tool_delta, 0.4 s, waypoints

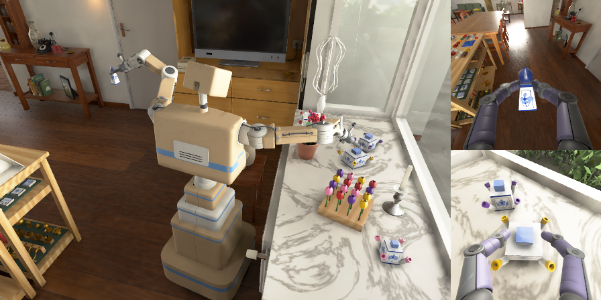R 727 970 1449, 71 64 29, 38 0 -93, 53, tips 0 -35 146, 0 35 146. L -747 677 1915, -83 43 36, 40 -1 92, 16, tips 0 17 145, 0 -15 146. Base. Camera 1110, -1 56 83, 100 2 0

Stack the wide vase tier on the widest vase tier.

R471498542501500499501t500499500i500500500 L500500500500500500485t500479491i500531483 B500500500
